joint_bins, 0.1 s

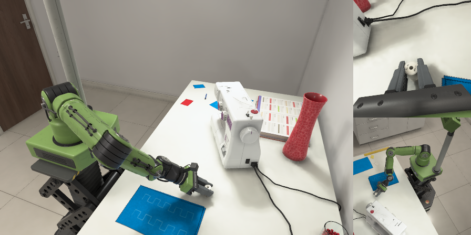R joints 28 91 37 99 -13 -45 114, 565 80 32, 80 26 -54, 31 -95 0, 24. Torso joints 258. Camera 656 -521 788, -29 77 -56, 94 35 0

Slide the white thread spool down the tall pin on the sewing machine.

129 125 129 130 130 128 129 46 128
